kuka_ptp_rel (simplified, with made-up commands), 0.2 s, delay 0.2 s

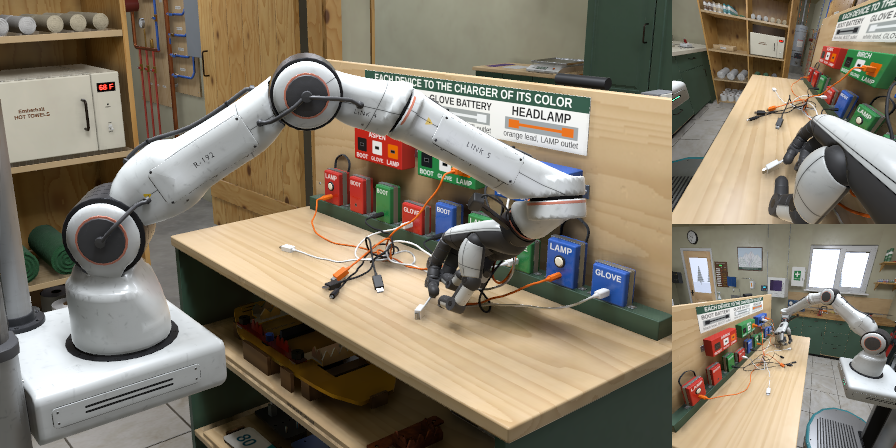R joints 33 51 70 -109 -114 116, 555 -181 28, -40 20 -90, 36 93 4, 11, tips 24 44 154, 25 90 156, 9 62 105, -14 57 94, -31 55 84. Torso joints 517. Base. Camera -312 -1111 570, 55 78 -30, 81 -58 -2

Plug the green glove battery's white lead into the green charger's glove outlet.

PTP_REL {A1 -0.40, A2 2.63, A3 -2.79, A4 4.49, A5 -7.91, A6 0.20}
GRIP(9.9)
SET_thumb({thumb_x 0.2, thumb_y -2.5, thumb_z 1.7})
SET_index({index_x 0.2, index_y 2.1, index_z 1.8})
SET_middle({middle_x -0.2, middle_y -0.1, middle_z 1.7})
SET_ring({ring_x -0.1, ring_y 0.2, ring_z 1.2})
SET_little({little_x 0.0, little_y 0.0, little_z 1.0})
